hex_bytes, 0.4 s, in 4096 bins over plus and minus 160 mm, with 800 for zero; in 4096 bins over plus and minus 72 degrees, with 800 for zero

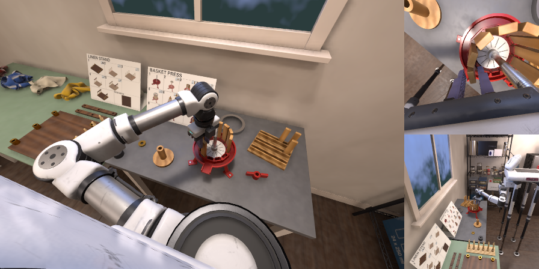R 6 487 361, 0 100 0, 76 0 65, 26. Base. Camera 693, 0 77 64, 100 0 0

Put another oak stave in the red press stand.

7C08206C5800800800C38800800800
